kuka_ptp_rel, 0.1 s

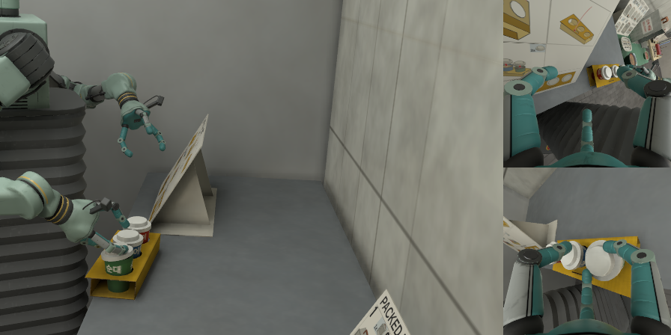R joints -51 9 46 134 -119 64 -79, 208 -378 122, 79 21 -58, -50 -34 -80, 55, tips 0 -34 147, 31 18 147, -31 18 147. L joints 38 44 -51 129 -124 65 -41, 385 23 228, 13 -81 -57, -4 -58 81, 98, tips 0 57 147, 49 -28 147, -49 -28 147. Torso joints 470. Base. Camera -74 -1619 683, 42 86 -29, 91 -42 6

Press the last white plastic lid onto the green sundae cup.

R: PTP_REL {A1 0.18, A2 0.09, A3 -0.13, A4 -0.23, A5 -0.08, A6 -0.04, A7 -0.02}
R: GRIP(36.2)
R: SET_thumb({thumb_x 0.0, thumb_y 1.0, thumb_z -1.0})
R: SET_index({index_x -3.0, index_y -1.4, index_z -2.0})
R: SET_middle({middle_x 2.2, middle_y -1.4, middle_z -2.0})
L: GRIP(98.5)
